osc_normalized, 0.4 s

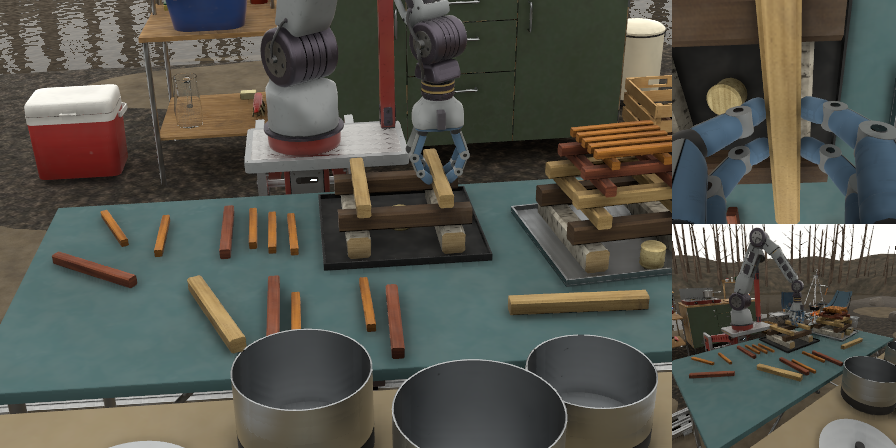R 640 245 112, 0 0 -100, 1 100 0, 21, tips 18 -18 146, 18 18 146, -18 19 146, -18 -18 146. Base. Camera 2272 8 820, -90 2 -44, 5 100 -4

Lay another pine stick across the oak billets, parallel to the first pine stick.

[-0.001, -0.002, -0.061, 0.000, 0.000, -0.007, 0.61, 0.000, -0.084, 0.027, 0.000, 0.118, 0.040, 0.000, 0.113, 0.041, 0.000, -0.118, 0.042, 0.000, 0.000, 0.000]
